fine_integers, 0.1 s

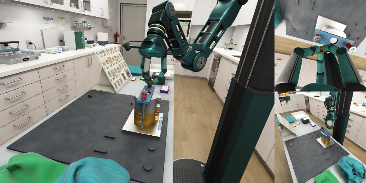R 410 288 1115, 0 -1 -100, -32 -95 1, 12, tips 0 -11 151, 14 8 152, -13 7 152. Base. Camera 397 826 1287, 10 -92 -38, -99 -13 5
41014,28850,111501,30929,-5077,57,1150,0,-1121,15079,1384,799,15244,-1296,748,15201,0,0,0

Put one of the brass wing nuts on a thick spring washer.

41765,29929,111391,30971,-4807,58,3118,0,1576,13278,-2516,-1201,11943,2604,-1052,11801,-1,0,2
